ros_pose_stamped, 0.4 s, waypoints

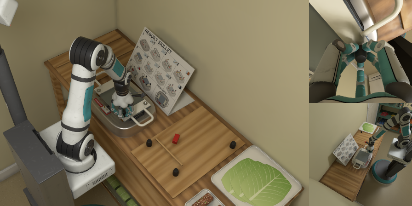R 413 183 124, 0 0 -100, -100 -6 0, 23, tips 0 -20 146, 19 -6 146, 12 16 146, -11 16 146, -18 -6 146. Base. Camera -269 -794 1556, 44 49 -75, 77 -64 4
pose: {position: {x: 0.4132, y: 0.1828, z: 0.1238}, orientation: {x: 0.727, y: -0.686, z: 0.001, w: 0.002}}
gripper: {position: 0.0233}
thumb: {thumb_x: 0.0000, thumb_y: -0.0200, thumb_z: 0.1461}
index: {index_x: 0.0193, index_y: -0.0062, index_z: 0.1464}
middle: {middle_x: 0.0115, middle_y: 0.0160, middle_z: 0.1464}
ring: {ring_x: -0.0113, ring_y: 0.0156, ring_z: 0.1462}
little: {little_x: -0.0185, little_y: -0.0062, little_z: 0.1464}
base: {forward: 0.0000, left: 0.0000, turn_left: 0.000}

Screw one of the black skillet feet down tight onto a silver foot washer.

pose: {position: {x: 0.4136, y: 0.1821, z: 0.1221}, orientation: {x: 0.455, y: -0.890, z: 0.001, w: 0.004}}
gripper: {position: 0.0084}
thumb: {thumb_x: 0.0000, thumb_y: -0.0045, thumb_z: 0.1376}
index: {index_x: -0.0025, index_y: 0.0010, index_z: 0.1327}
middle: {middle_x: -0.0014, middle_y: -0.0030, middle_z: 0.1334}
ring: {ring_x: 0.0007, ring_y: -0.0024, ring_z: 0.1342}
little: {little_x: 0.0035, little_y: -0.0002, little_z: 0.1334}
base: {forward: 0.0000, left: -0.0001, turn_left: 0.000}
